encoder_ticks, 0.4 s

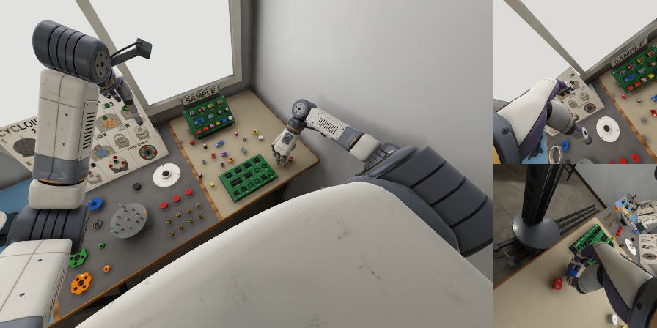R joints 6 51 -13 83 87 -92 -107, 380 -392 25, -1 0 -100, -30 95 0, 12, tips 15 33 124, 24 60 125, 6 60 125, -10 40 64, -21 39 58. L joints 57 4 -39 95 17 -108 42, 610 19 335, 0 0 -100, -100 0 0, 96, tips 15 12 123, 21 -106 124, 4 -106 125, -13 -107 122, -28 -104 102. Torso joints 794. Base. Camera 107 -36 690, 44 -27 -86, -53 -85 0
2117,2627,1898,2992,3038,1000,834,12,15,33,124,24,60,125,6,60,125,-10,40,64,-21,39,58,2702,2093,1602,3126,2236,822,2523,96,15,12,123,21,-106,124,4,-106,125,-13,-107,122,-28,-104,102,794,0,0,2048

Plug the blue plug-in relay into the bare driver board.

2104,2651,1923,3042,3063,988,879,0,16,45,120,23,53,123,6,54,122,-10,40,59,-20,39,55,2701,2094,1602,3126,2236,821,2523,96,15,12,123,21,-106,124,4,-106,125,-13,-107,122,-28,-104,102,794,0,0,2048
